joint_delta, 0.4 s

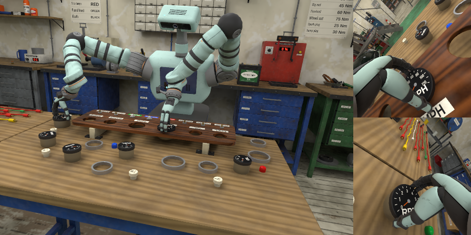R joints 119 94 -127 116 -137 111 -64, 410 -468 44, 0 0 -100, -34 -94 0, 69, tips 13 -2 104, 20 79 105, 5 79 105. L joints 141 33 -120 128 -134 68 -66, 433 18 68, 0 0 -100, -100 -1 0, 72, tips 12 5 105, 20 -80 105, 5 -80 105. Torso joints 166. Base. Camera 1295 215 390, -94 -17 -30, -20 98 6

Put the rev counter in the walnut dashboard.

R502502500500499502497483t501533499i499481500m500486499 L520524505502538499473508t500504499i500492499m500490501 B500500500
